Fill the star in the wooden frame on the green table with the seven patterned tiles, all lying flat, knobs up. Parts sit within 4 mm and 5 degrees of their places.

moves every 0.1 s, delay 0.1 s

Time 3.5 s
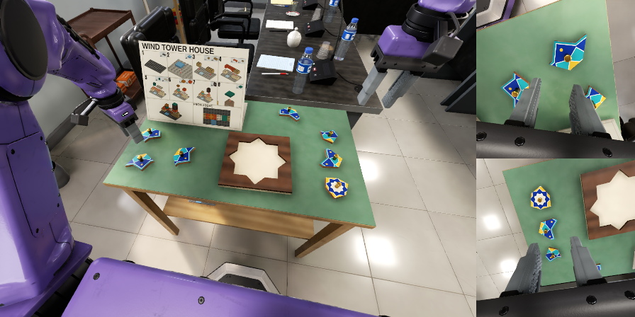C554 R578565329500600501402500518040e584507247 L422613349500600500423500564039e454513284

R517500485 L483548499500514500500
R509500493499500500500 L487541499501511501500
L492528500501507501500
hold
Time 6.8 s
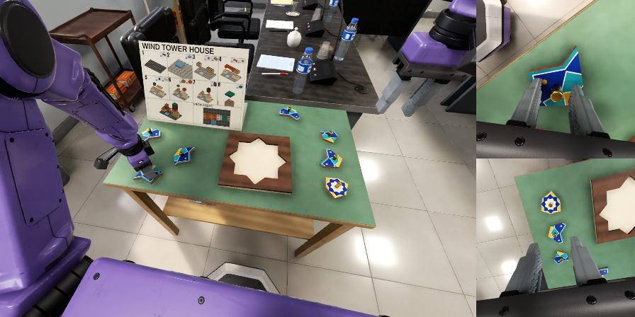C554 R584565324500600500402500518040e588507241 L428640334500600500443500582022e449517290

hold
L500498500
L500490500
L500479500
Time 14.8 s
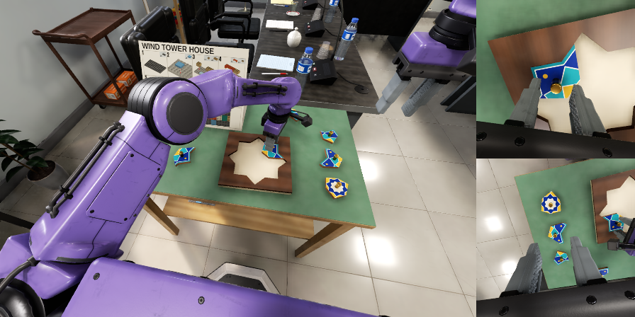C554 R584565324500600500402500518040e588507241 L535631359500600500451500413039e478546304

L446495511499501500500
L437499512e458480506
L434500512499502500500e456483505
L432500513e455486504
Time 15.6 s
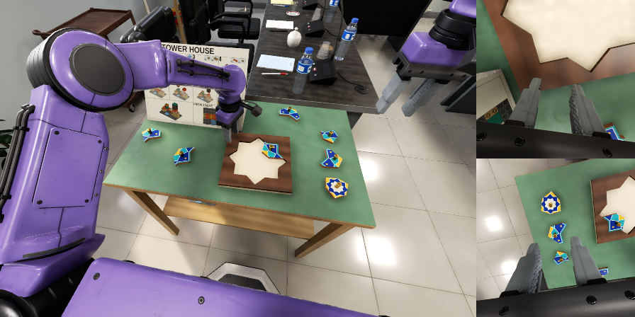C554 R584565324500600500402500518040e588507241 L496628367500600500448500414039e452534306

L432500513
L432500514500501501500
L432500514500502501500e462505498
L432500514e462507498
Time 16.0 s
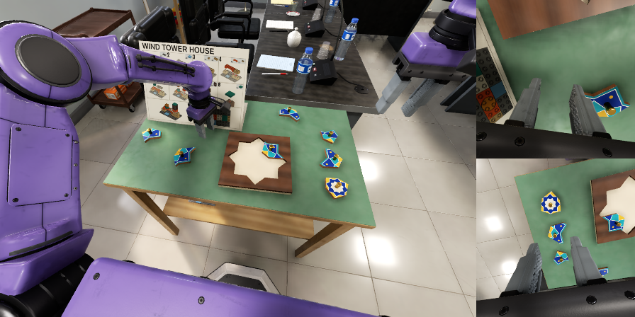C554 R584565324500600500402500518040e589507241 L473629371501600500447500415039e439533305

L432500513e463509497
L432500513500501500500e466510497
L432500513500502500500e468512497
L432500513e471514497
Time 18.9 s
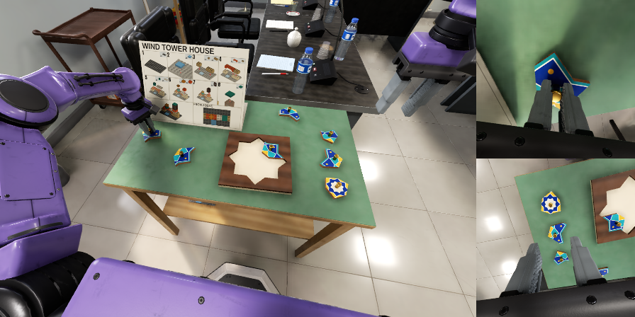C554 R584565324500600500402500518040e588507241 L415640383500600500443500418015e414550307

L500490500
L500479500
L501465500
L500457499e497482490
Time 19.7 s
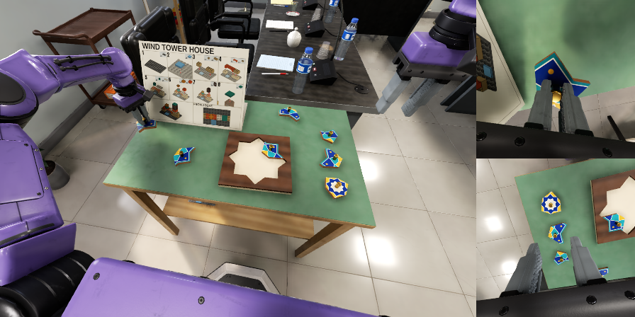C554 R584564324500600500402500518040e588507241 L415626383500600500443500418015e413544304

hold
hold
L511499495500506500500
L524500490500513500500
L541500483500523500500
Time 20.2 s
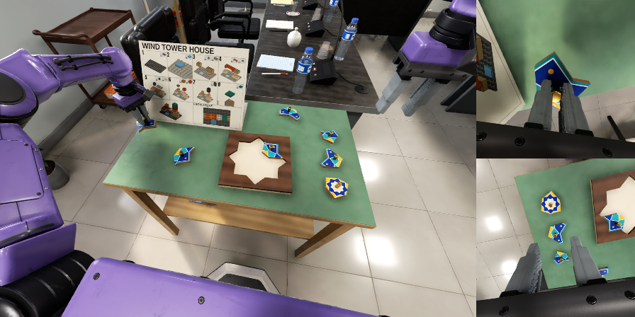C554 R584564324500600500402500518040e588507241 L415626383500600500442500419015e413544303

L552499477500529500500e501483491
L560498474500534500500e502484492
L563499472500536500500e504486494
L565500471500537500500e508489497
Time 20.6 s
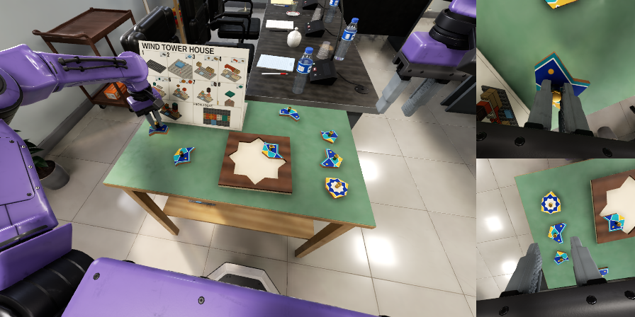C554 R584565324500600500402500518040e588507241 L431626376500600500420500440015e413539301

L566500471499538499500
L566499471499538499500
L565499471499537499500
L565499471500537500500e518496506
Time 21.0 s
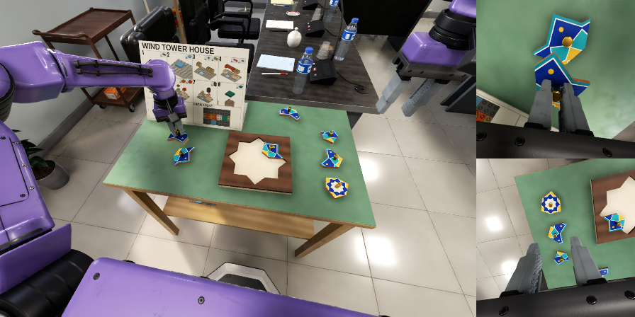C554 R584564324500600500402500518040e588507241 L453626366500600500402500480015e417535300

L565500471500537500500e520499508
L565500472500537500500e522500509
L565500471499537499500e526501510
L565500471499538499500e528502510
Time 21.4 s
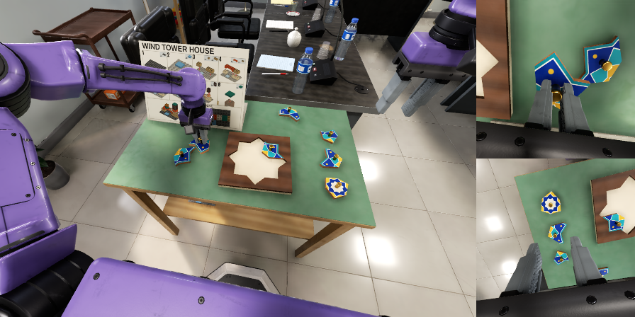C554 R584564324500600500402500518040e588507241 L475626357499600500403499524015e424534302

L565499472500537499500e530504510
L559499474500534499500e529505509
L551500478500529499500e527506508
L539505483500522499500e523507508
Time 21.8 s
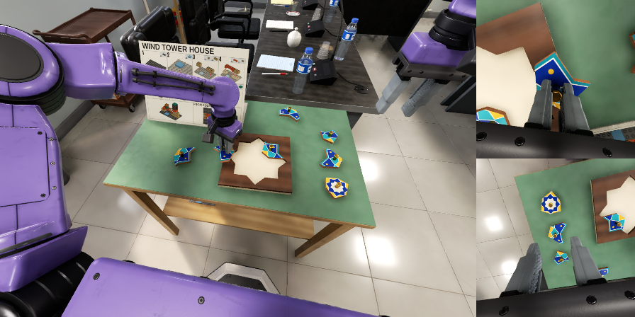C554 R584565324500600500402500518040e588507241 L497626347499600500422500563015e434535306

L528511488500516500500e518509507
L516517493500509500500
L507519496
L502516499
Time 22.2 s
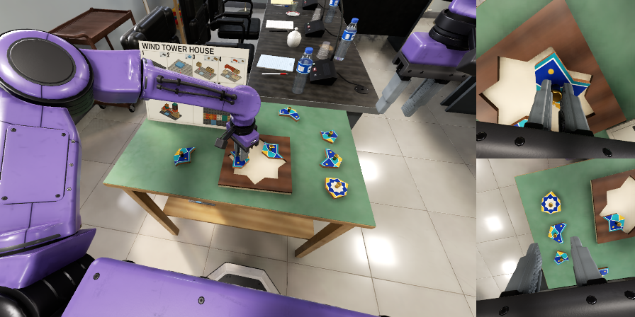C554 R584565324500600500402500518040e588507241 L508629342499600500438500578015e441537308

L500511500
hold
hold
hold
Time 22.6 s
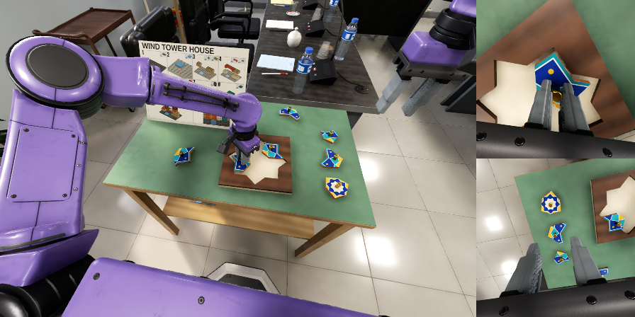C554 R584564324500600500402500518040e588507240 L509633342500600500438500579015e443539309

L500503499
L501505498
L501507498
L500507499
L498507499
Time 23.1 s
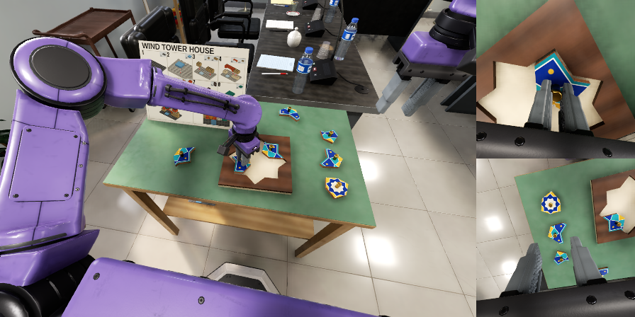C554 R584564324500600500402500518040e588507241 L509635342500600500438500579015e443540309

L497505498
L498503498
hold
hold
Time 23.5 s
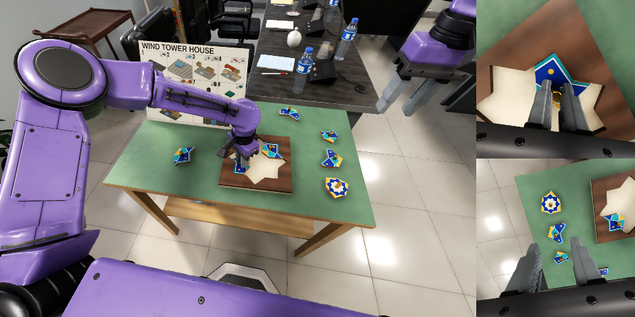C554 R584564324500600500402500518040e588507240 L509637341500600500438500579015e443540310

L499500499500500500525
hold
hold
hold
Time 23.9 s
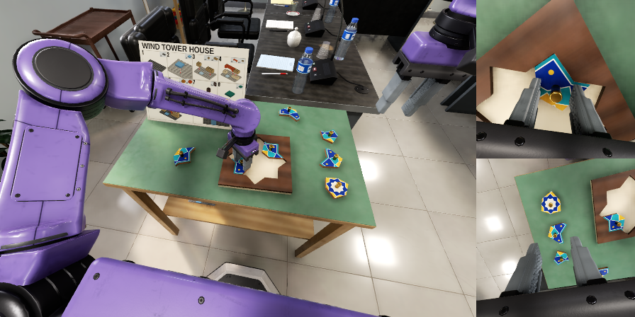C554 R584564324500600500402500518040e588507241 L508637341500600500439500579040e443540310

L500498500
L500487500
L499476501
L490473502500499500500e485490494
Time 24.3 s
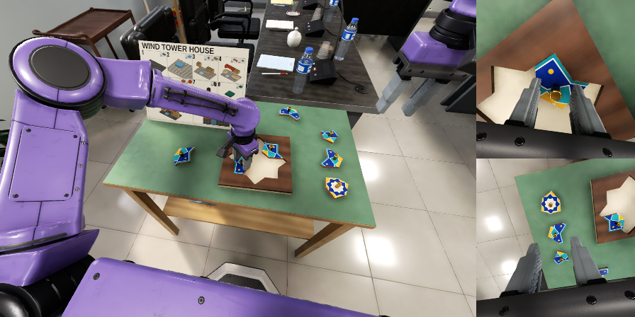C554 R584564324500600500402500518040e588507240 L508635341500600500439500579040e443540309

L478479505500498500500
L463489508499497500500
L452496511499496500500
L445500512500495500500
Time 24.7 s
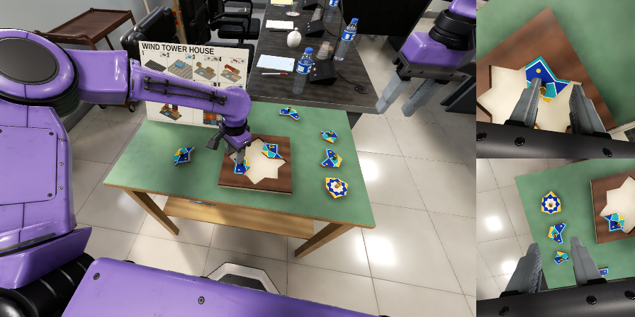C554 R584565324500600500402500518040e588507241 L500629343500600500437500577040e436537307

L442500512500494500500e457502488
L440500512500494501500e456505487
L439500512500494501500
L439500512500494501500
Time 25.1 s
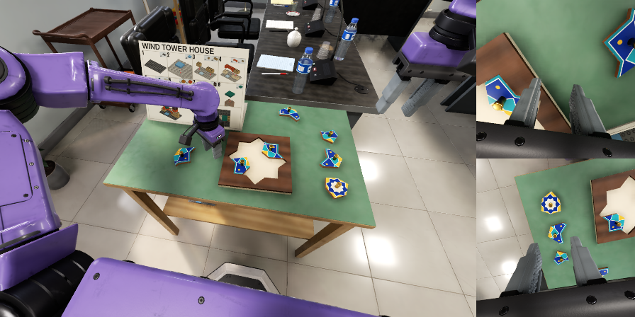C554 R584565324500600500402500518040e588507241 L481628347500600500432500573040e421537303

L441500513500494500500
L446503511500494500500e468510485
L453506510500495501500e473511488
L464509507
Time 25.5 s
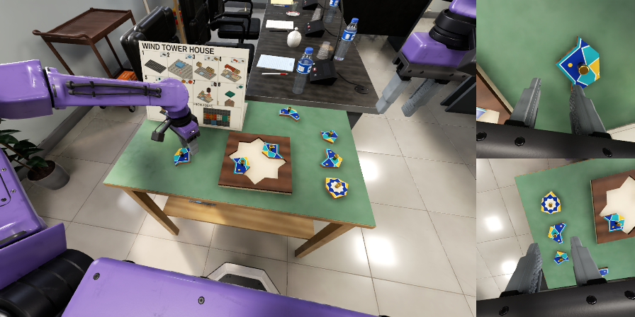C554 R584564324500600500402500518040e589507241 L461629351501600500427500568040e408539298

L474510506500498501500
L485508503
hold
hold
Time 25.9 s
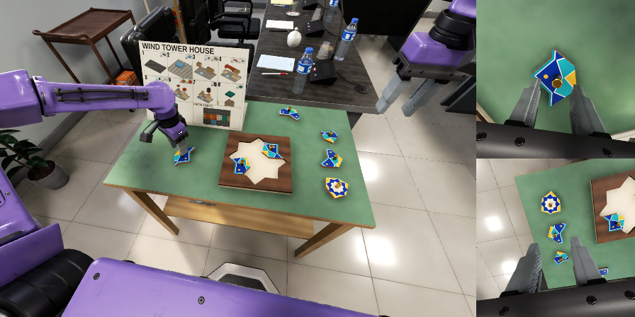C554 R584565324500600500402500518040e588507241 L453632353500600500425500566040e403542295

hold
hold
L500511500
L500521500
L500525500
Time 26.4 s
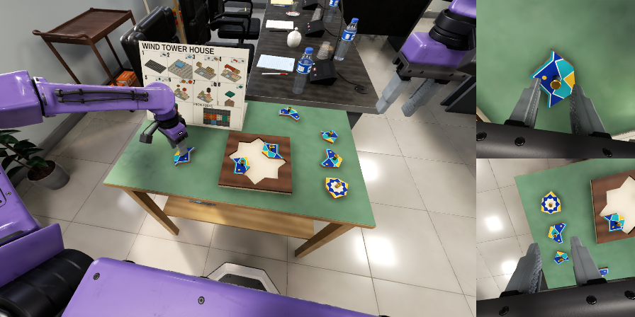C554 R584565324500600500402500518040e588507241 L452634353500600500425500566040e403542296

L500520500
L500511500
L500505500
hold
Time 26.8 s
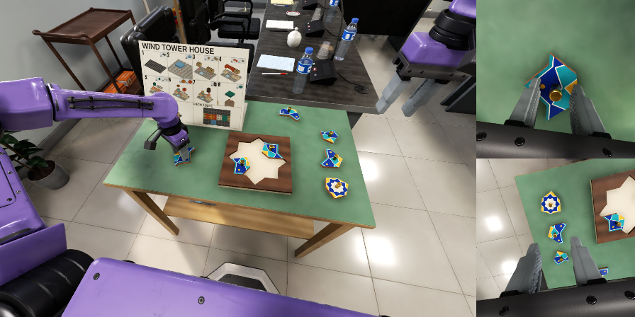C554 R584565324500600500402500518040e588507240 L452640353500600500425500566040e404545298

L500500500500500500460
L500500500
hold
hold
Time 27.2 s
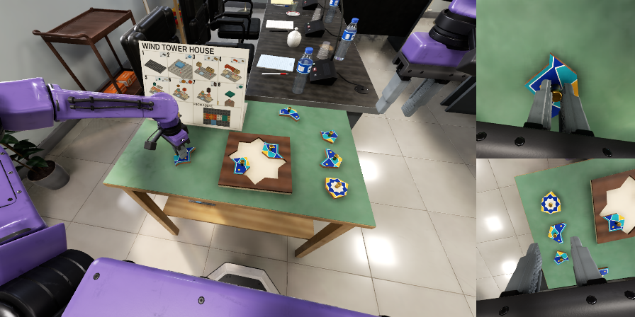C554 R584565324500600500402500518040e588507241 L452640353500600500425500566015e404545298

L500498499
L500490499
L500479500e495495493
L500465500
L501457500
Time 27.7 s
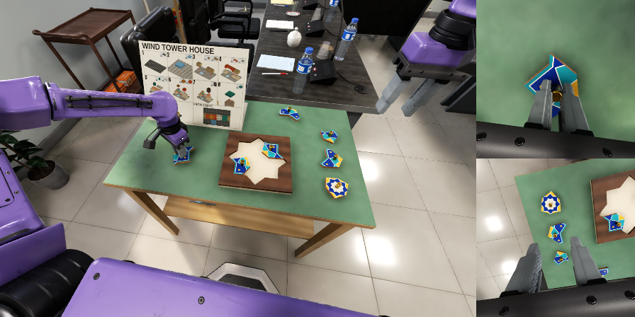C554 R584565324500600500402500518040e588507240 L452638353500600500425500566015e403544297

L501465500
hold
hold
L500499500
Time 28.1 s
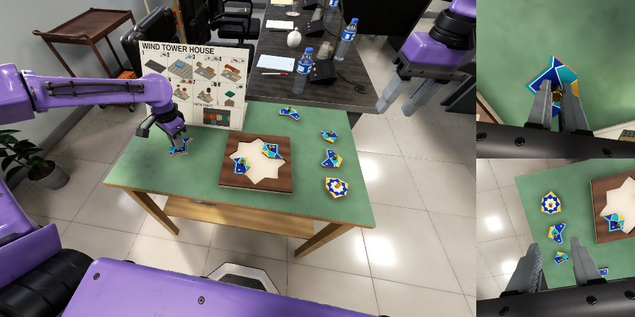C554 R584564324500600500402500518040e588507241 L452626353500600500425500566015e402540294

hold
hold
hold
L511499497500505500500
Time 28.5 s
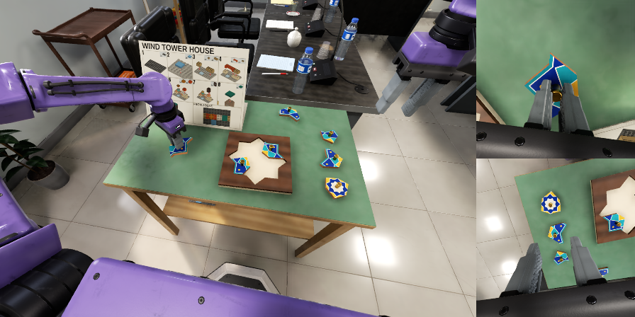C554 R584564324500600500402500518040e588507241 L452626353500600500425500566015e402540294

L523500494500510500500
L539500489500517500500e516498512
L549500485500522500500e521498515
L557499483500526500500e526498517
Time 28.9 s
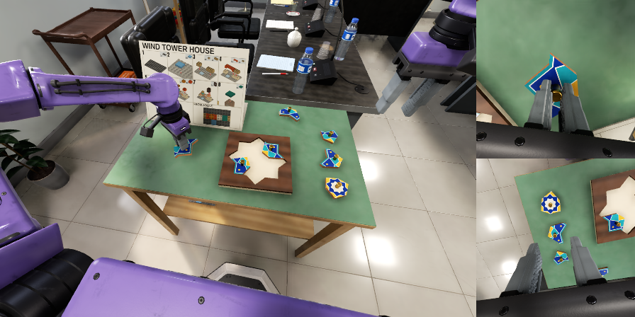C554 R584564324500600500402500518040e589507240 L459626352500600500432500573015e405539295

L561499482500527499500e531498518
L562499481500528499500e535498518
L563500481500528499500e537499518
L563500481500529499500e539501517
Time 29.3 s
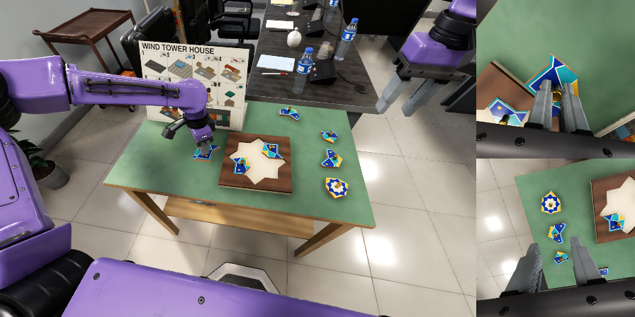C554 R584565324500600500402500518040e588507241 L478626346499600500457500590015e415538301

L563500481500529500500e542504517
L562499481500529500500
L561499482500528500500
L556499483500525499500
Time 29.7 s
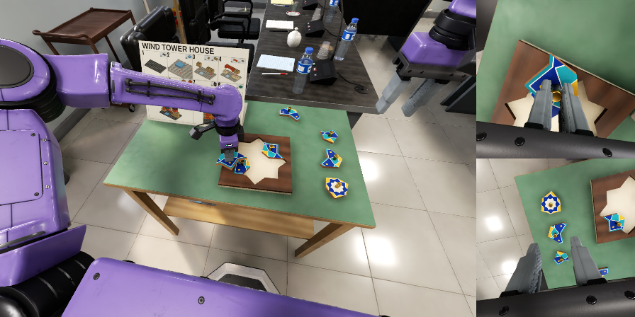C554 R584565324500600500402500518040e588507241 L500626339499600500490500599015e430539307

L549500485500522499500
L538505489500517499500e527511507
L527510493500512499500
L515517496500507499500
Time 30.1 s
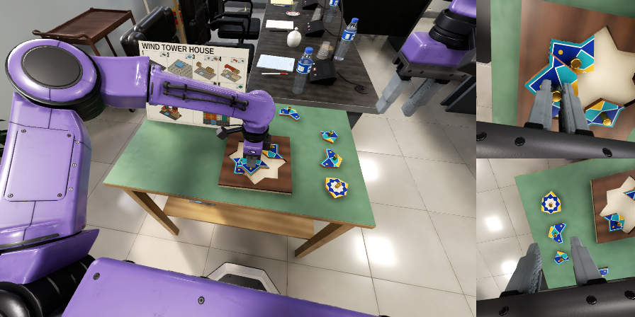C554 R584565324500600500402500518040e588507241 L517626334499600500517500599015e443541310

L507519498
L501516499
L500511500
hold
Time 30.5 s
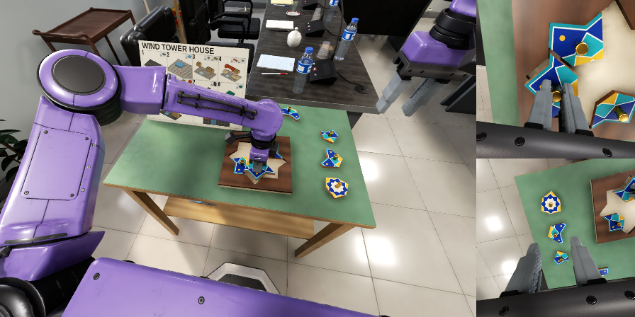C554 R584564324500600500402500518040e588507240 L521632333500600500523500597015e446545312

hold
hold
hold
L500502499
L500503499
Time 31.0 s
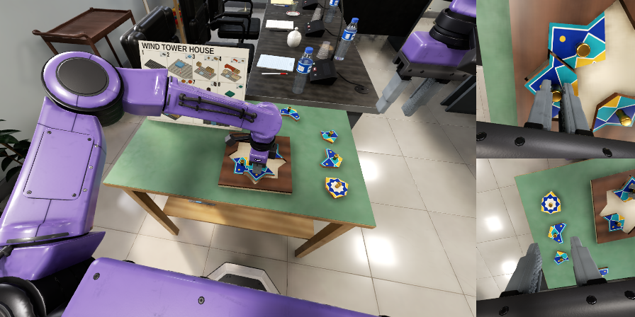C554 R584564324500600500402500518040e588507241 L521634333500600500523500597015e447545312

L499504500
L499503501
L498504501
L499505500
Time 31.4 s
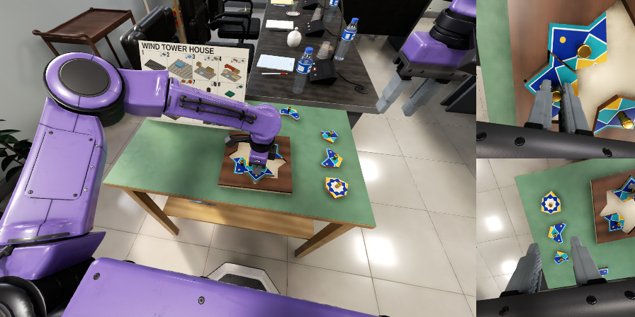C554 R584564324500600500402500518040e588507241 L521635333500600500523500597015e447546312

L498506498
L498505496
hold
hold
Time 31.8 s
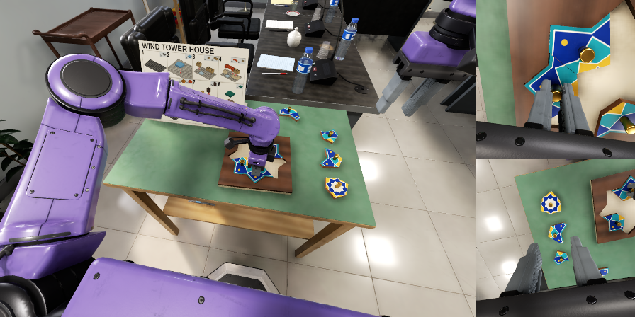C554 R584564324500600500402500518040e588507240 L520637332500600500523500597015e447546313

hold
L500500499500500500525
hold
hold
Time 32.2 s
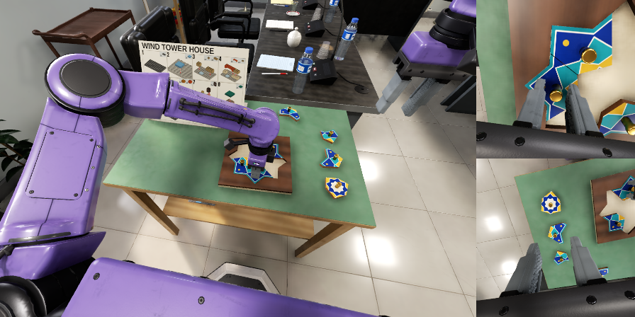C554 R584564324500600500402500518040e588507241 L520637332500600500523500597040e447546313

hold
L500493500
L500481500
L500471500e494488495
L500468500e494488495
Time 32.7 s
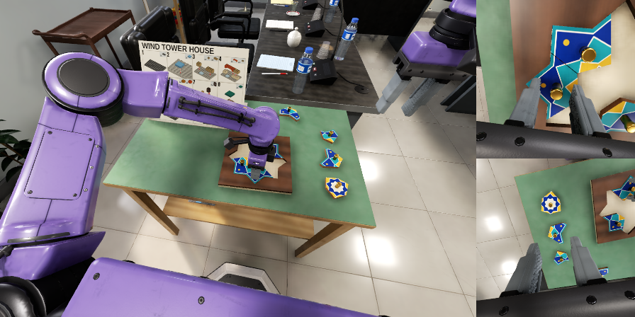C554 R584564324500600500402500518040e588507240 L520635332500600500523500597040e446545312

L499476500
L500486500
R500500500
hold
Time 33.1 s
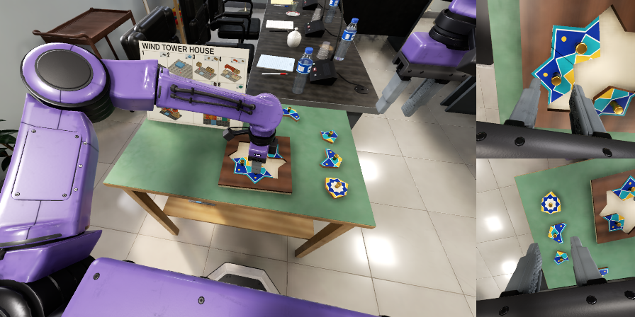C554 R584565324500600500402500518040e588507241 L520626332500600500523500597040e444542311

hold
B500500499
B504500492
B511500478
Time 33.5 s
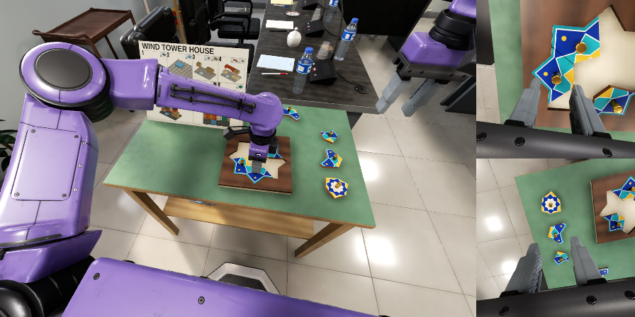C554 R584564324500600500402500518040e588507241 L520626332500600500523500597040e444542310

B519499461
R503502502 L502501502 B526499446
B532498436
L502500500 B535498430
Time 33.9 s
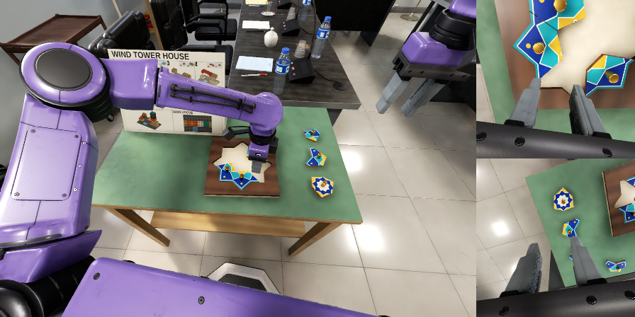C554 R584564324500600500402500518040e588507241 L520626332500600500523500597040e442542308

R501500499 B536498426
B536498427
B534498431
B530498440
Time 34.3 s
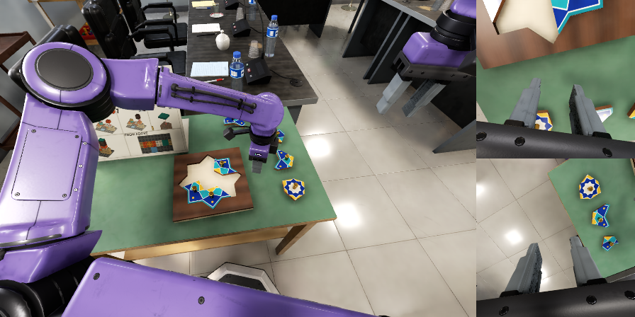C554 R585565324500600500402500518040e588507241 L521626332500600500523500597040e442542307

B523499453
B516499469
R498498498 L498499499 B507500485
R497498499 L497499499
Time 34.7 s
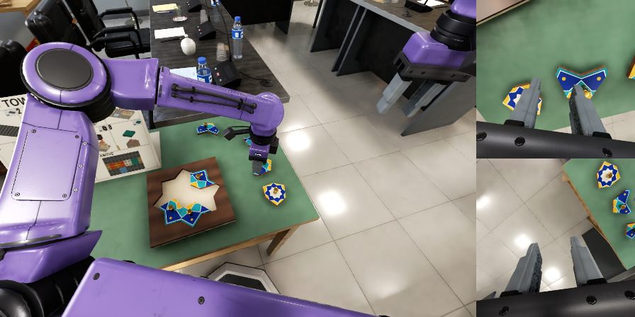C554 R584565324500600500402500518040e588507240 L520626332500600500523500597040e444541309

hold
hold
hold
hold
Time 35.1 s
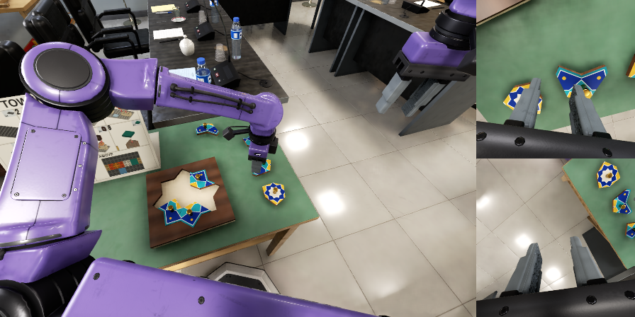C554 R584564324500600500402500518040e589507241 L520626332500600500523500597040e445542311

R500500500
hold
hold
hold
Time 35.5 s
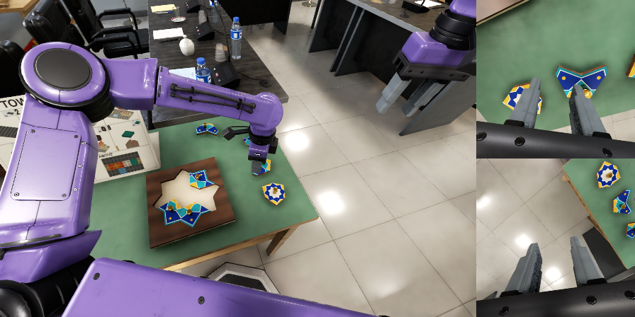C554 R584564324500600500402500518040e588507241 L520626332500600500523500597040e444542311

hold
L492500509500490500500
L483501519500479500500
L472501533500465500500
L464502542500456500500e486497498
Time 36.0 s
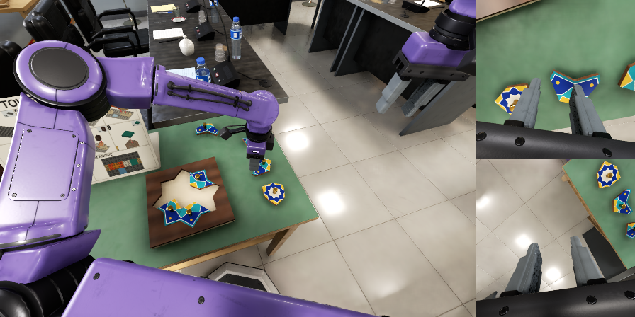C554 R584565324500600500402500518040e588507241 L517626336500600500509500600040e443541310

L459502549500448500500e485498498
L456502552500445500500e487500499
L454501553500443500500e491500499
L454502553500443500500e495502500
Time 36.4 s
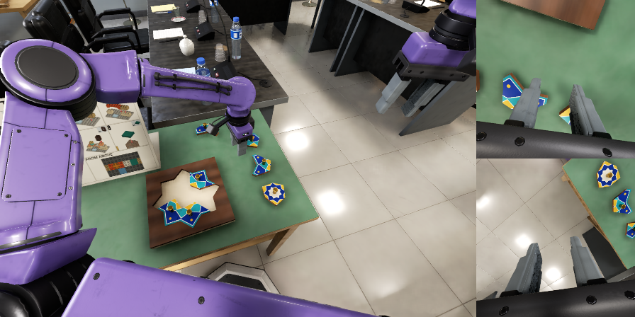C554 R584565324500600500402500518040e588507240 L503627352500600500451500587040e439540309

L454502553500443501500e499505502
L455502554500443501500e503508504
L455502554501443501500e505512507
L456502553501445500500
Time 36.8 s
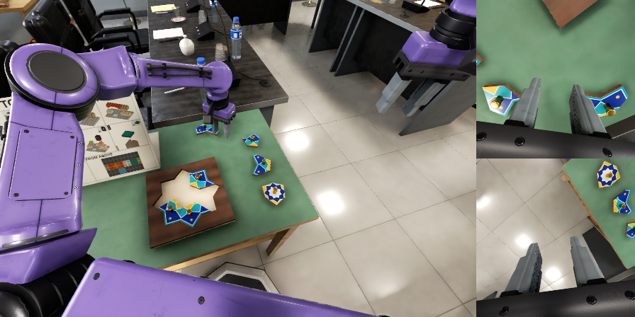C554 R584564324500600500402500518040e588507240 L488628370500600499407500537040e438542310

L459505547501450500500
L465507541501456500500
L473510532501466501500
L481511523501475501500
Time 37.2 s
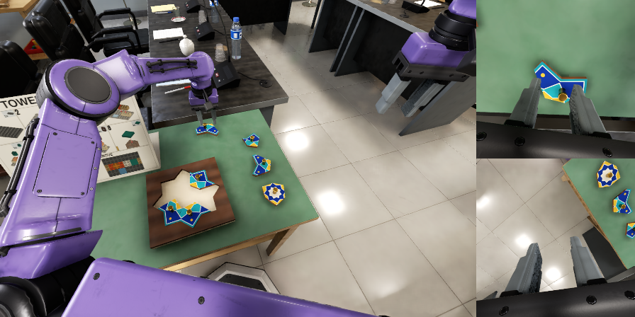C554 R584565324500600500402500518040e589507240 L474630386500600500402500480040e440548313

L489508513500486500500
hold
hold
hold
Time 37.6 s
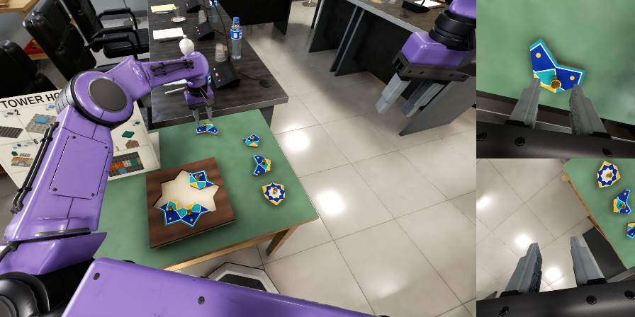C554 R584565324500600500402500518040e588507240 L470632391500600499407500463040e443554315

hold
L500512500
L500522500
L500526500
L500520501
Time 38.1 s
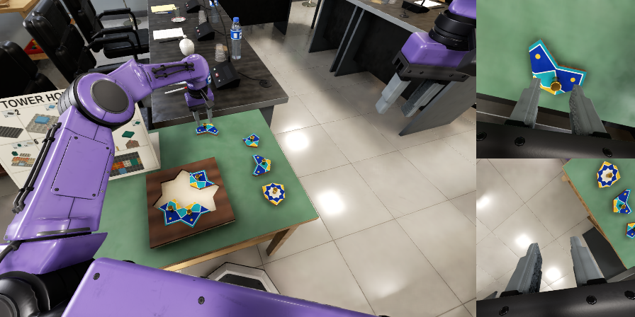C554 R584565324500600500402500518040e588507241 L470635391500600500407500463040e443555316

L500512500
hold
hold
L500500500501500500460
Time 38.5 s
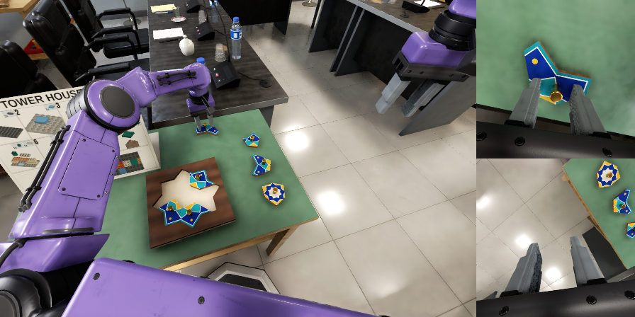C554 R584565324500600500402500518040e588507240 L470641391500600500407500464040e444558316

hold
hold
hold
L500498500
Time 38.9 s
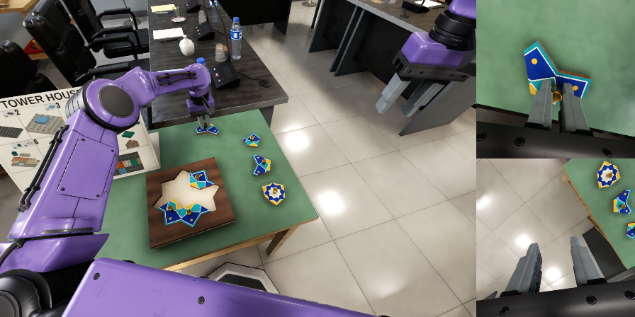C554 R584565324500600500402500518040e588507240 L470641391500600500407500464014e443558316

L500490500
L500479500
L500464500
L500456499e495482496
L500465499
